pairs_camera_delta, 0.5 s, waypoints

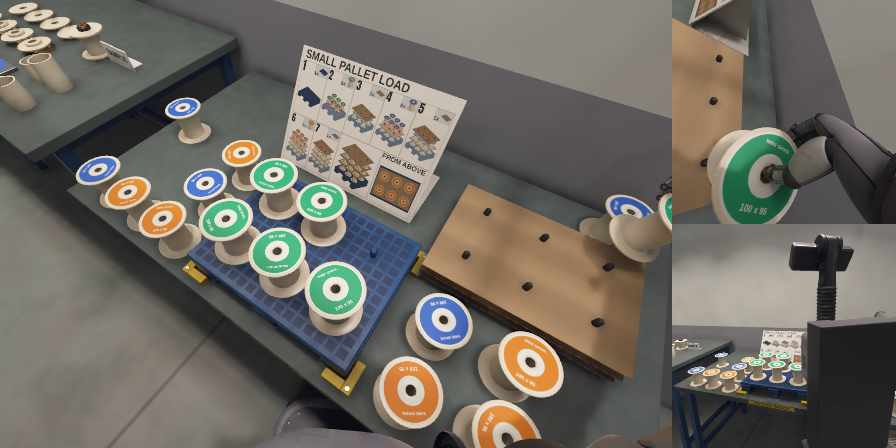R 587 -30 534, 4 65 76, -19 -74 64, 18, tips 13 16 104, 17 50 105, 3 45 105, -10 46 102. Base. Camera 635, 0 -57 -82

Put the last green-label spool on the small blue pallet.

position x=-193 y=-3 z=+0 rotation rx=-4.6 ry=+1.4 rz=-0.8 grip=-15 thumb thumb_x=+0 thumb_y=+14 thumb_z=-3 index index_x=+0 index_y=-4 index_z=-1 middle middle_x=+1 middle_y=-4 middle_z=-2 ring ring_x=+0 ring_y=-1 ring_z=+0 | base forward=+0 left=+0 turn_left=+0.0
